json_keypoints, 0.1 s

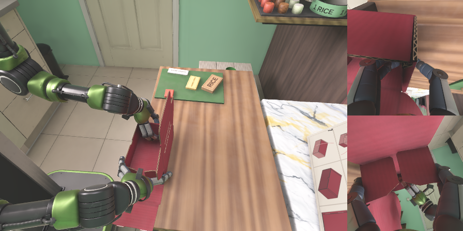R 469 30 46, -8 78 -62, -98 6 20, 126, tips 0 -92 134, 12 64 148, -12 71 147. L 496 187 29, 41 -13 -90, 14 99 -8, 22, tips 0 19 145, 12 -22 147, -12 -18 146. Base. Camera 599 -277 663, -5 66 -75, 100 7 -1
{"right": {"points": [478.1, -64.5, 119.7, 540.2, 24.8, 30.9, 397.5, 34.3, 60.7], "thumb": [0.0, -92.1, 134.0], "index": [11.5, 63.7, 147.8], "middle": [-11.5, 71.3, 147.2]}, "left": {"points": [447.4, 202.6, 137.1, 499.2, 207.3, 27.0, 493.4, 166.2, 30.4], "thumb": [0.0, 18.8, 145.4], "index": [11.5, -21.7, 146.5], "middle": [-11.5, -18.0, 146.4]}, "base": [0.0, 0.0, 0.000]}

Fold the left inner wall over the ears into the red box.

{"right": {"points": [478.1, -64.5, 119.0, 539.9, 25.1, 30.2, 397.3, 34.3, 60.3], "thumb": [0.0, -88.1, 136.0], "index": [11.5, 62.7, 147.8], "middle": [-11.5, 67.3, 148.2]}, "left": {"points": [450.0, 223.4, 135.2, 498.0, 201.2, 27.0, 493.7, 180.2, 31.6], "thumb": [0.0, 2.8, 138.4], "index": [11.5, -7.7, 141.5], "middle": [-11.5, -6.0, 141.4]}}
